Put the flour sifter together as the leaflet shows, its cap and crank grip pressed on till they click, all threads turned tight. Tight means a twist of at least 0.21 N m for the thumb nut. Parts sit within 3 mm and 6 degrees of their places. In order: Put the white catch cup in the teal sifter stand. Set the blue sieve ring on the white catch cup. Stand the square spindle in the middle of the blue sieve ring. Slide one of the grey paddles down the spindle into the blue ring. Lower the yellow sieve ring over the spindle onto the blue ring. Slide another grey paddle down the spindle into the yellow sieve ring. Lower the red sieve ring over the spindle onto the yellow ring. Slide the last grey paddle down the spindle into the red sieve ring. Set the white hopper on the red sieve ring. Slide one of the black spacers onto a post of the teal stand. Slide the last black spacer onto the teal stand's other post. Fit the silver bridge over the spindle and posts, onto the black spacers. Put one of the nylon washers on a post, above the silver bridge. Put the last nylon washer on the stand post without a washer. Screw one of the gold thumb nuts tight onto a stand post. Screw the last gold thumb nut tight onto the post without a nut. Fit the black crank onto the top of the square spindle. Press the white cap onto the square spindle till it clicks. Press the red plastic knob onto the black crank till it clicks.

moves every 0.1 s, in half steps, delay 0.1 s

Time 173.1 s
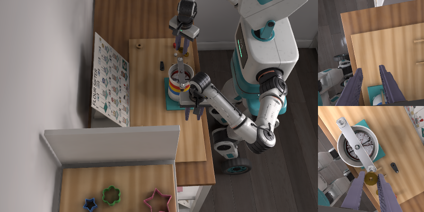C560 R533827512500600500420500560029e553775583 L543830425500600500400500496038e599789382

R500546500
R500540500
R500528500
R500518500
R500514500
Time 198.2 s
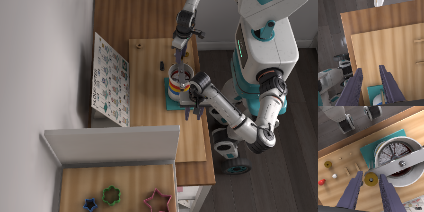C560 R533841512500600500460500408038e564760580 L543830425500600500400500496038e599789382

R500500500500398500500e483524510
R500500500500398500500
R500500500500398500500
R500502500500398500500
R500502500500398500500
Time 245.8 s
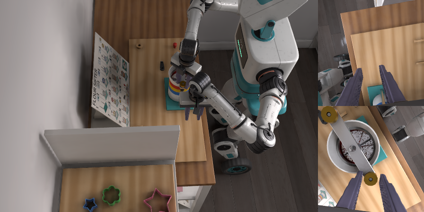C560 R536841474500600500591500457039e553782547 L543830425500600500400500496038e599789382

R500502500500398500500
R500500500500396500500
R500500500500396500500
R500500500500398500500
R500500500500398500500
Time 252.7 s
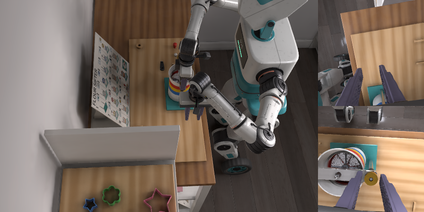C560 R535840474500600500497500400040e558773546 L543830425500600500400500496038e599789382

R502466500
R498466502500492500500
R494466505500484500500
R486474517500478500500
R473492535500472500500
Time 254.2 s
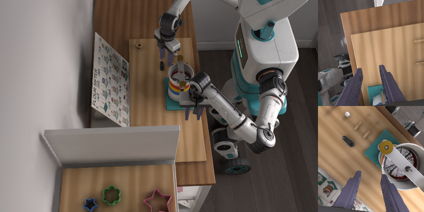C560 R515840510500600500567500426045e551778578 L543830425500600500400500496038e599789382

R493528573502464500500
R496532567502464500500
R495538557500464500500
R497546549500464500500
R499556536502464500500
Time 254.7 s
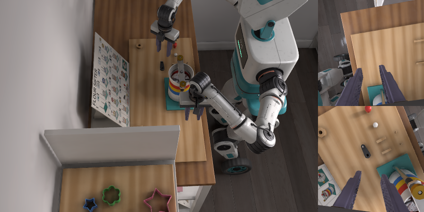C560 R513848527500600499587500450045e552783592 L543830425500600500400500496038e599789382

R498562524502464500500
R499568514500464500500
R499576508500466500500
R500576502500466500500
R500572498500466500500e492530497
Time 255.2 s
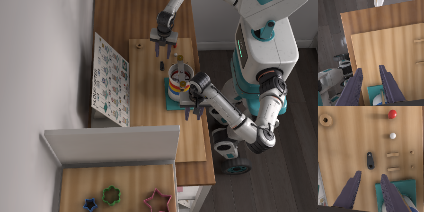C560 R513868533500600500599500486045e550795598 L543830425500600500400500496038e599789382

R500560500500472500500
R500544500500482500500
R500526500500490500500
hold
hold
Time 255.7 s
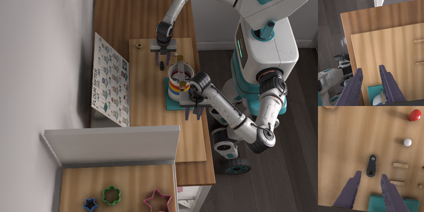C560 R513881533500600500600500506045e549800598 L543830425500600500400500496038e599789382

hold
R502510500
R502522500
R500532500
R500538498
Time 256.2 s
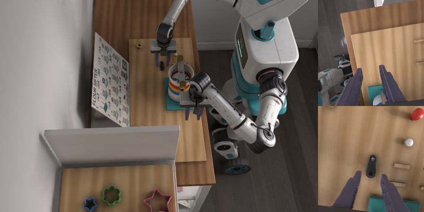C560 R513883533500600500600500505045e549801598 L543830425500600500400500496038e599789382

R500534500
R500522500500498500460
R500512500500500500460
R498506500500500500460
hold
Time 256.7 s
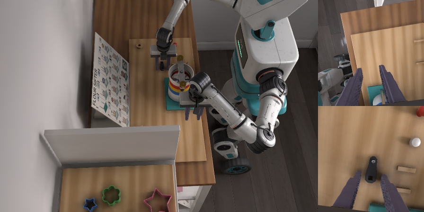C560 R513890533500600500600500506045e548805597 L543830425500600500400500496038e599789382

R500500500500500500462
hold
hold
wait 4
R500484500
R500464500
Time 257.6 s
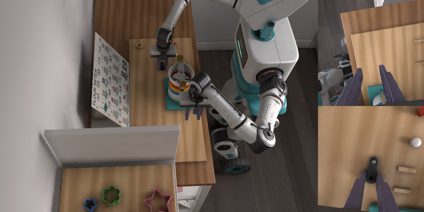C560 R513891533500600500600500506023e548805597 L543830425500600500400500496038e599789382

R500436500
R502416500500500500500
R500400500e510448501
R502394496
R502400476
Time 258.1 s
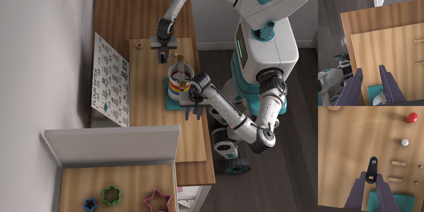C560 R513872533500600500600500506023e550796598 L543830425500600500400500496038e599789382

R504412453
R505424431
R510434417
R520438414
R530438417
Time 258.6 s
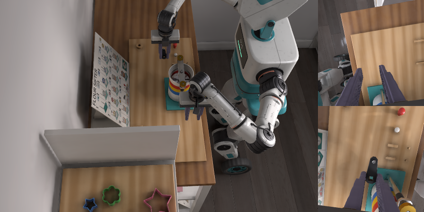C560 R515846516500600500600500506023e549783581 L543830425500600500400500496038e599789382

R543438426
R556438432
R561440442e520460458
R560448452
R545462464
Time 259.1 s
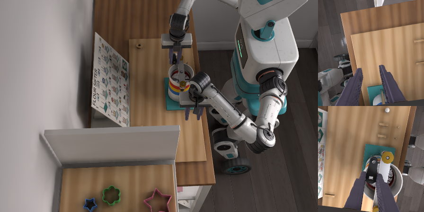C560 R529829498499600500600500506023e553773567 L543830425500600500400500496038e599789382

R528476477
R513488489
hold
R500500500
hold
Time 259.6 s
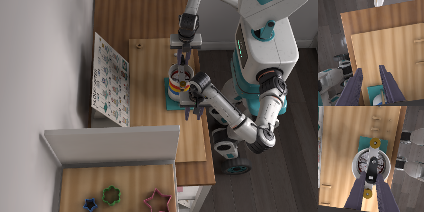C560 R534825493500600500600500506023e555771564 L543830425500600500400500496038e599789382

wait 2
R500502502
hold
R498502500
hold
R500500500
hold
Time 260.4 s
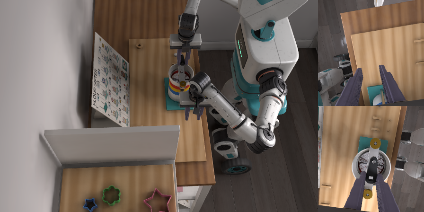C560 R534825493500600500600500506023e555772564 L543830425500600500400500496038e599789382

R500508500
R500522500
R500538500
R502550500
R502548500
R500534500
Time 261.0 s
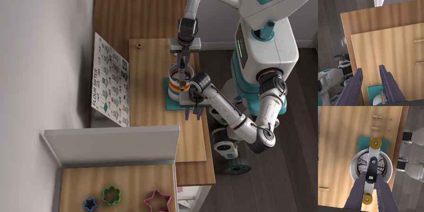C560 R534834493500600500600500506023e552776566 L543830425500600500400500496038e599789382

R500522500
R500518500
R500518500
R498518500
R500512500
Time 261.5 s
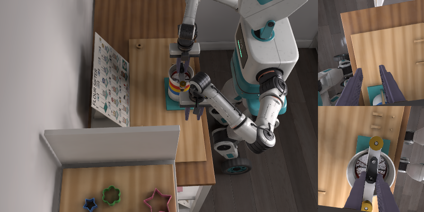C560 R534840493500600500600500506023e551778566 L543830425500600500400500496038e599789382

R500506500
hold
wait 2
R500500500500500500511
hold
hold
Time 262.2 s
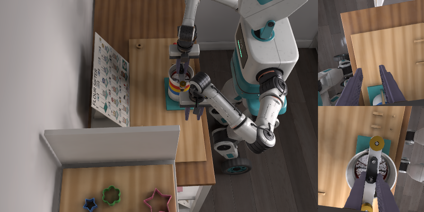C560 R534842493500600500600500506023e551779566 L543830425500600500400500496038e599789382

hold
hold
hold
R500492500
R500476500
R500456500500500500504
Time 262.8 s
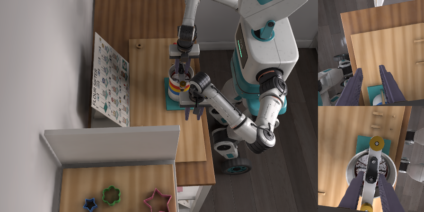C560 R534841493500600500600500506034e551778566 L543830425500600500400500496038e599789382

R500440504
R500448520
R498474544
R497500571e503496568
R495518591e503506590
